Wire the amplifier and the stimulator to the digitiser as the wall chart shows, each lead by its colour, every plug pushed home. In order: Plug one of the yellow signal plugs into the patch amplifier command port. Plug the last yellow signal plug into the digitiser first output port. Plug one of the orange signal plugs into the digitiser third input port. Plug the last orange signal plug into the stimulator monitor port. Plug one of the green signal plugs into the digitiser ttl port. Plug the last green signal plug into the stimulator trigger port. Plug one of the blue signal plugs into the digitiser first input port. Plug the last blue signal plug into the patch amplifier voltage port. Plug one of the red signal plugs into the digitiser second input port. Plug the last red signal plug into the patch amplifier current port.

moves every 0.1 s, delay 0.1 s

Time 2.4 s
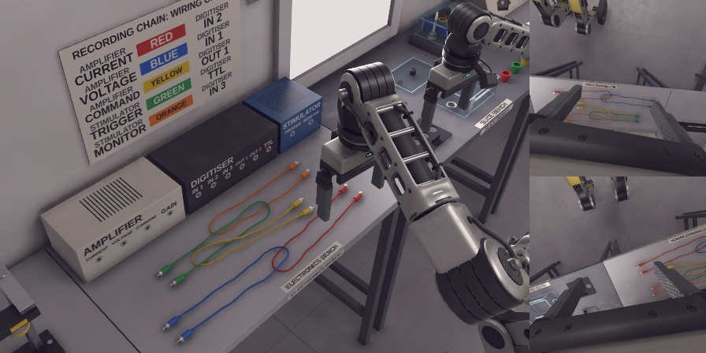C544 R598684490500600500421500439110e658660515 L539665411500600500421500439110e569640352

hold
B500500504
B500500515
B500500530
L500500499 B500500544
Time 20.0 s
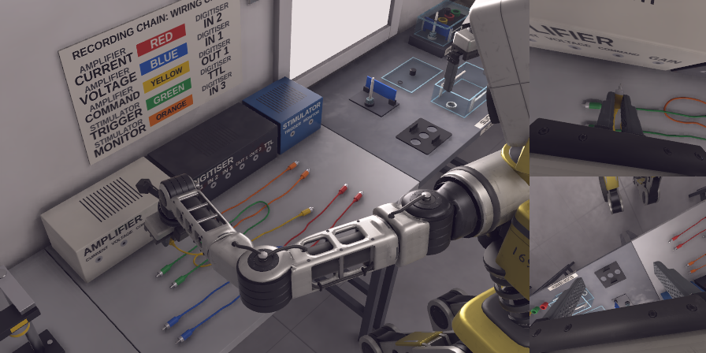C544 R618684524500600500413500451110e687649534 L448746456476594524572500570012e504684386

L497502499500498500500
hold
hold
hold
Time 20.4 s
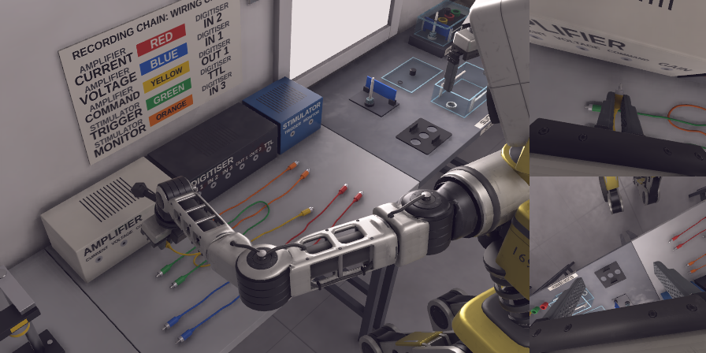C544 R618684524500600500413500451110e687649534 L447746456476594524570500571012e504684386

hold
hold
hold
hold
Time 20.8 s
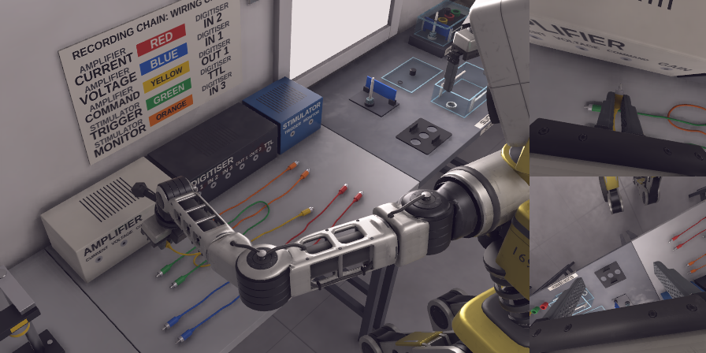C544 R618684524500600500413500451110e687649534 L447746456476594524571500571012e504684386

L499500501
L495500505
L490499509
L487499512
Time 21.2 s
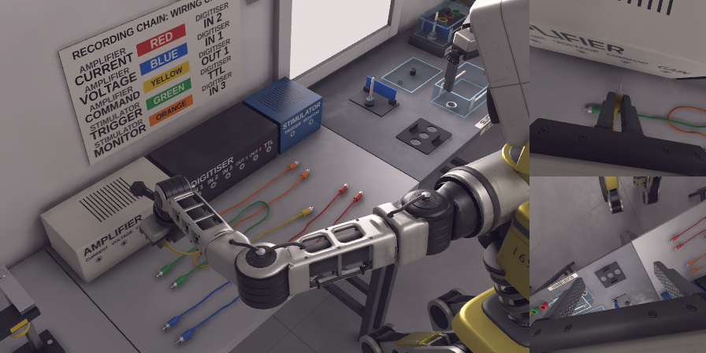C544 R618684524500600500413500451110e687649534 L445746458476594524571500571012e503684389

Re501500500 L487500512500500501500e494499517
L490500510
L492499508
L494501506
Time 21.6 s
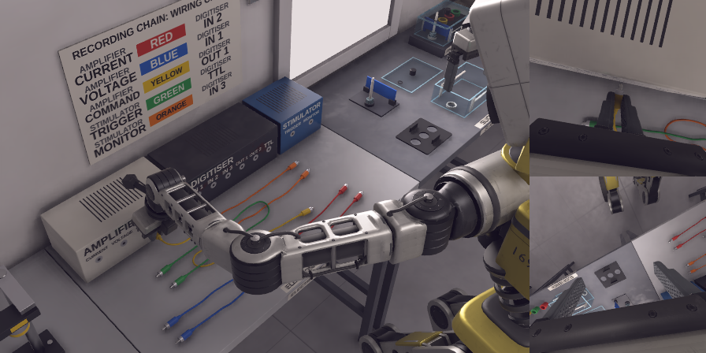C544 R618684524500600500413500451110e687649534 L441746462475594524571500571012e501684395

L494500506
L493499507
L492500508
L492500508
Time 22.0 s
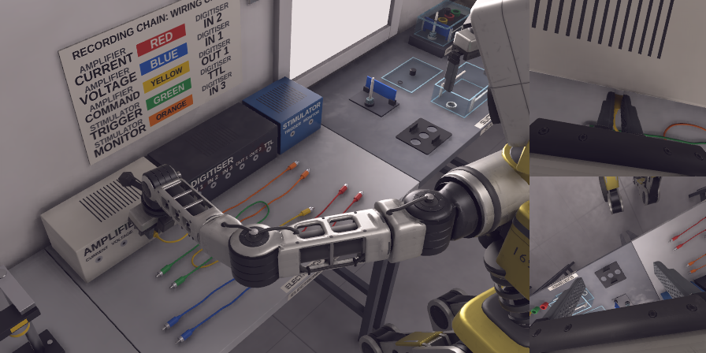C544 R619684523500600500413500451110e687649534 L439746464476594523571500571012e500685399

L495500505
hold
hold
L498500502
L501500499
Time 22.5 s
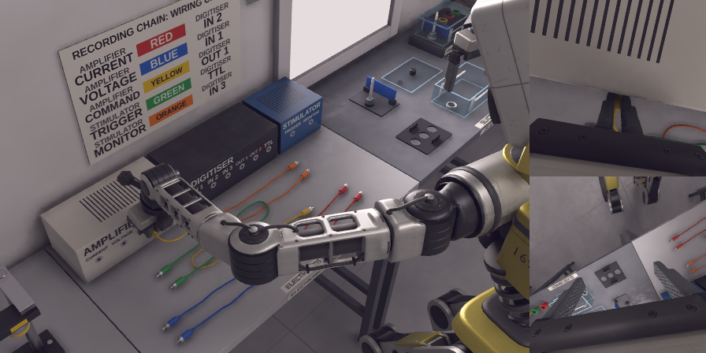C544 R619684523500600500413500451110e687649534 L439746464476594523571500571012e500685399

hold
L502499499
hold
hold
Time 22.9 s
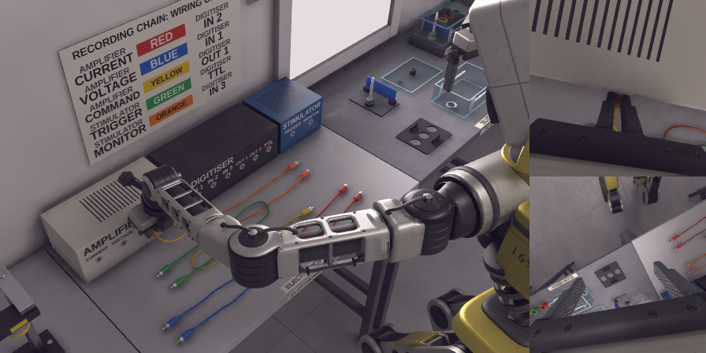C544 R618684524500600500413500451110e687649534 L439746464475594524571501571012e500685397

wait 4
L500499500500500500500
hold
hold
hold
L501499500500500500515
